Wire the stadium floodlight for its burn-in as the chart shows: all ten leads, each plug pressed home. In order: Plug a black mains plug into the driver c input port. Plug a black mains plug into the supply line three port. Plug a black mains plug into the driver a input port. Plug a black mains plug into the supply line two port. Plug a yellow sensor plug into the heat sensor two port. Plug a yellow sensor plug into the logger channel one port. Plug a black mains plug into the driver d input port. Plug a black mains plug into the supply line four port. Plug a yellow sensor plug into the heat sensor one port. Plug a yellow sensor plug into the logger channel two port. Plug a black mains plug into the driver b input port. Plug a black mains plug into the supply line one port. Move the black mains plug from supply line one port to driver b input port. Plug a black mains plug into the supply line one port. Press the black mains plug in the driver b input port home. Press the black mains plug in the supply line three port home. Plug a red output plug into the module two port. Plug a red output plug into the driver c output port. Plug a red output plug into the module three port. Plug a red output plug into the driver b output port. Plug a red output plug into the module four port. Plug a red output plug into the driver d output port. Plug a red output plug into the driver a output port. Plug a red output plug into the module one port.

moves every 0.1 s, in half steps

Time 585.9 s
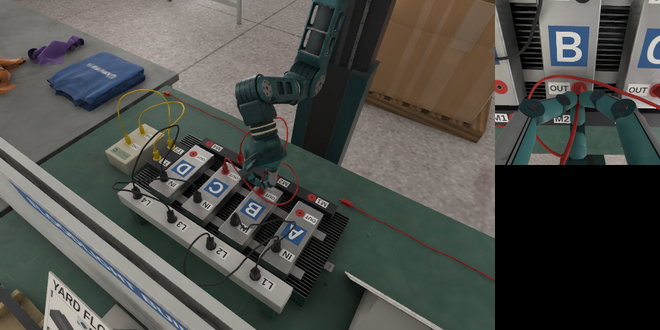C547 R513658380500600500456500590004t500491654i509505653m490506654e544622445

Rt500507496i493496495m508495495
Rt500513494i486492491m515492491
Rt500516492i482490489m519489488
hold
Ri483490489
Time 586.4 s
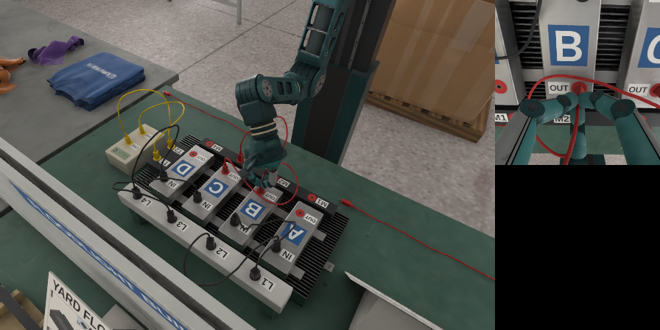C547 R513658380500600501456500590002t500492653i508505653m491505653e544622445

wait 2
R498504498t500520488i476486482m526485481
R496506498t500524485i472484478m530483476
R494510500t500524484i472484477m530483475
R496514498
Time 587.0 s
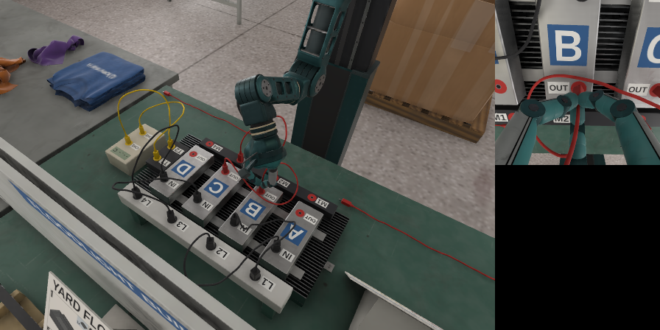C547 R513658381500600501456500590001t500493652i508505652m491505653e544621444

R496516496
hold
hold
R498518498
R500524500
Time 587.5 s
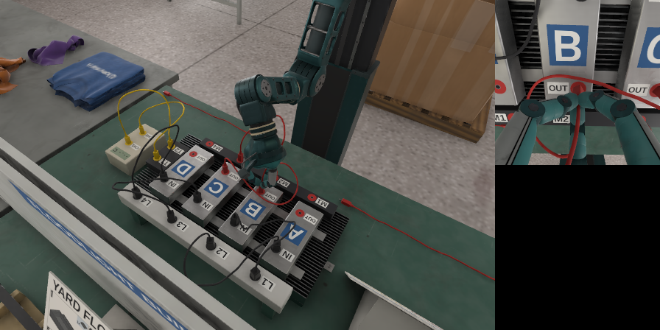C547 R513659381500600501456500590001t500493652i508505652m491505653e544621444

R500526500
R498530500
hold
hold
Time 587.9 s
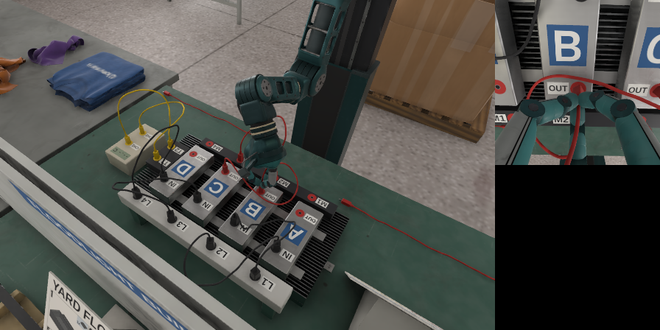C547 R513659381500600500456500590001t500493652i508505652m491505653e544621445

R498514500
R500502500
R500498500
R500496500
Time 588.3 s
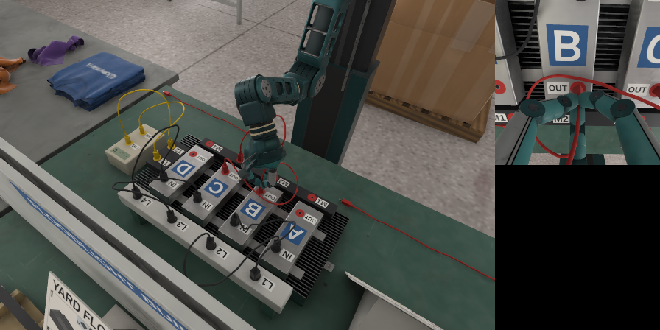C547 R512659381500600501456499590001t500493652i508505652m491505653e544622445

hold
R500496500
hold
hold
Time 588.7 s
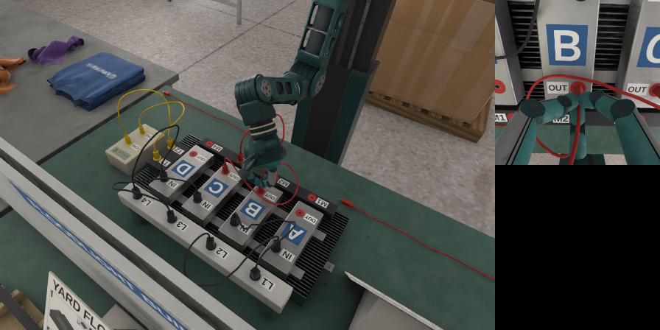C547 R512658381500600501456499590001t500493652i508505652m491505653e544622445

R500504500
R500512500t500523485m530483476
R500510500t500515490i480488485m522487484
R500506500t500499497i496498495m505497494
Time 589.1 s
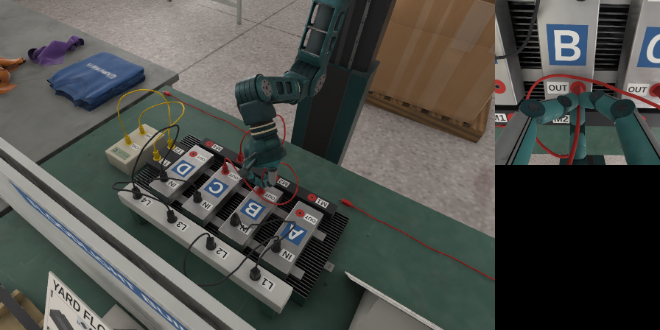C547 R513659381500600500456500590001t500493652i508505652m491505653e544621445

Rt500488500i509505500m492504499
Rt500486501i511506501m490506500
R500502500t500486502i512507502m489506501
Rt500495501i506503501m493504501
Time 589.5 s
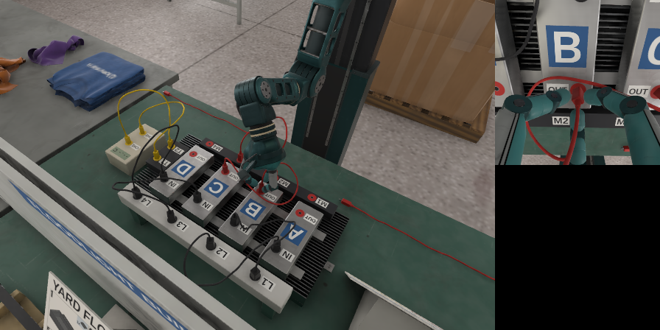C547 R512659380500600501456500590020t500481652i515509652m485509652e544622445

Ri501501500m498501500
Rt500502500m501500500
hold
R502500500
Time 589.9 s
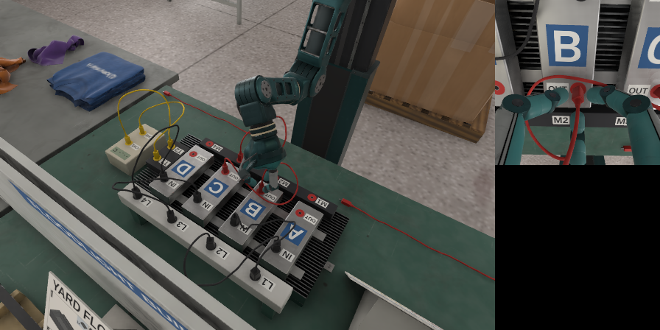C547 R512659381500600500456500590026t500479653i519511652m481511652e544622445

R502500500
hold
hold
R494468498i499499500m501499500
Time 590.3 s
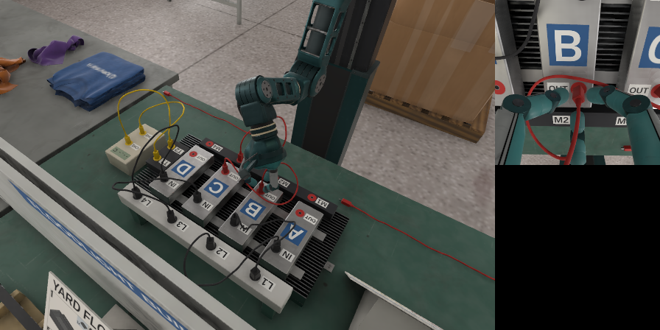C547 R513659381500600500456500590026t500479653i519511652m482511652e544622445

R486432495
R480400493498502500500
R476384495494506500500
R466380507486514501500
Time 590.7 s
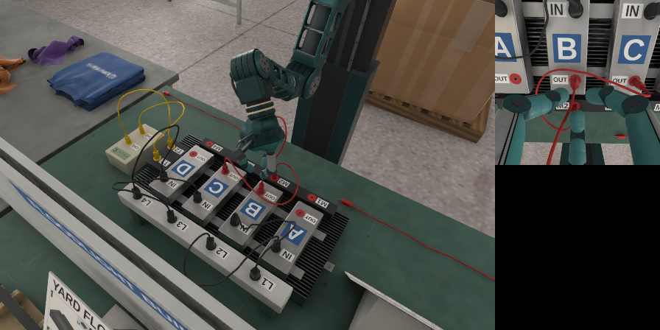C547 R509641379500600498457502590024t500479653i518510652m483510652e538619439

R455386524480526503500
R442410554480538503500
R431438577484544499500
R426476597492548494500
